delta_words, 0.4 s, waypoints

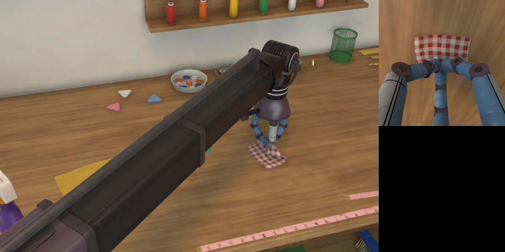R 205 733 900, 0 100 0, 2 0 100, 0, tips 0 -9 144, 5 3 142, -8 3 142. Camera 1580, 0 60 80, 100 0 0

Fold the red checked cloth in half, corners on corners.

R left 5 near 7 cw 3 open 25t500524483i474485477m529485475
